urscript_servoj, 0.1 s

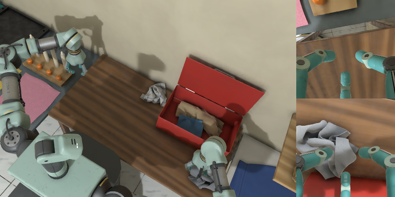R joints 121 78 -112 116 137 -116 6, 376 -429 99, 0 0 -100, 35 94 0, 50, tips 0 -33 146, 29 17 147, -29 17 147. L joints 105 52 -100 92 -117 112 23, 517 328 106, 0 0 -100, 94 33 0, 40, tips 0 28 147, 24 -14 146, -24 -14 147. Torso joints 244. Base. Camera -84 -304 1232, 49 18 -85, 49 -87 10
servoj([2.1094, 1.3672, -1.9631, 2.0183, 2.3969, -2.0246, 0.1009]) # right
rq_move(164) # right
set_thumb([0.000, -0.033, 0.146]) # right
set_index([0.029, 0.017, 0.147]) # right
set_middle([-0.029, 0.017, 0.147]) # right
servoj([1.8359, 0.9022, -1.7393, 1.6109, -2.0435, 1.9573, 0.3939]) # left
rq_move(183) # left
set_thumb([0.000, 0.028, 0.147]) # left
set_index([0.024, -0.014, 0.146]) # left
set_middle([-0.024, -0.014, 0.147]) # left
set_torso([0.244])
set_base([0.000, 0.000, 0.0000])

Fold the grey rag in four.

servoj([2.1018, 1.3710, -1.9579, 2.0204, 2.3835, -2.0142, 0.0765]) # right
rq_move(166) # right
set_index([0.028, 0.016, 0.147]) # right
set_middle([-0.028, 0.016, 0.147]) # right
set_index([0.025, -0.014, 0.147]) # left
set_middle([-0.025, -0.014, 0.147]) # left
set_base([0.000, 0.000, -0.0001])
